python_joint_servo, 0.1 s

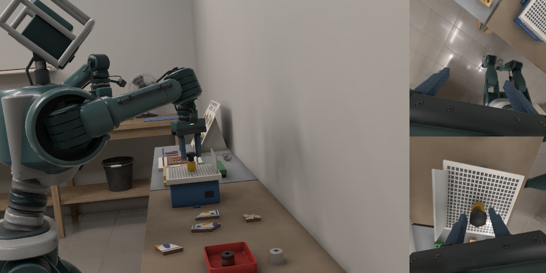R joints 103 -4 -103 67 -72 83 -24, 478 83 157, 0 0 -100, -100 -4 0, 44. L joints 114 82 -75 135 -58 114 -120, 252 308 285, 0 0 -100, 0 -100 0, 110. Torso joints 375. Base. Camera -93 -1206 422, 43 89 -14, 89 -45 -8
right.servo_j([1.800, -0.069, -1.790, 1.170, -1.265, 1.448, -0.416])
right.gripper.move(0.044)
left.servo_j([1.998, 1.435, -1.307, 2.350, -1.004, 1.995, -2.091])
left.gripper.move(0.110)
torso.move(0.375)
base.move(0.000, 0.000, 0.000)

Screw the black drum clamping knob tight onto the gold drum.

right.servo_j([1.773, -0.065, -1.749, 1.169, -1.308, 1.478, -0.950])
